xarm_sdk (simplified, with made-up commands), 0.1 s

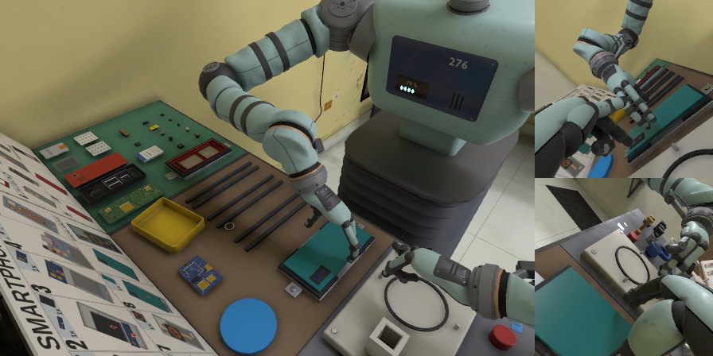R 426 2 52, -1 0 -100, 3 100 0, 81, tips 13 -10 103, 18 89 104, 3 90 105. L 442 134 78, 2 -44 -90, -15 89 -44, 0, tips 41 -74 76, 12 -56 108, 5 -37 63. Base. Camera 804 197 537, -56 -52 -64, -69 73 1
right.set_servo_cartesian([426.3, 2.0, 52.3, 179.9, -0.4, 178.4])
right.set_gripper_position(850)
right.move_thumb(12.6, -10.4, 103.3)
right.move_index(17.8, 89.0, 104.3)
right.move_middle(3.4, 89.6, 105.3)
left.set_servo_cartesian([441.9, 134.2, 77.8, -153.8, -2.5, -171.9])
left.set_gripper_position(0)
left.move_thumb(40.9, -74.4, 75.6)
left.move_index(11.8, -55.7, 107.8)
left.move_middle(5.3, -36.9, 62.5)
base.move(0.0, 0.0, 0.0)

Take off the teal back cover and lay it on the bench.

right.set_servo_cartesian([426.2, 4.2, 49.4, 180.0, -0.4, 179.2])
left.set_servo_cartesian([442.0, 134.4, 77.4, -153.8, -2.5, -171.9])
left.move_thumb(26.3, -35.9, 66.1)
left.move_index(8.8, -48.8, 105.8)
left.move_middle(5.3, -36.8, 62.7)
base.move(0.0, -0.2, 0.0)
